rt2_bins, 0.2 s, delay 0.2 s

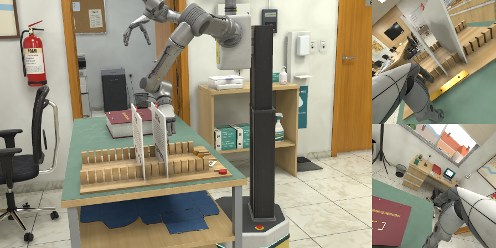R 557 76 1283, 0 0 -100, 100 0 0, 104, tips 9 -10 133, 25 112 135, 7 113 135, -11 113 131. L 377 633 896, -1 5 -100, 27 -96 -5, 49, tips 12 -8 133, 17 -100 135, 7 -47 80, -11 -43 71. Base. Camera 211 2231 1333, 5 -97 -23, -100 -4 -3

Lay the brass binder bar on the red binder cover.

0 128 128 128 128 128 128 0 128 128 128 128 128 128 128 128 128 128 128 128 131 136 129 123 127 128 170 129 122 127 128 128 128 128 128 128 128 128 128 128 128 128
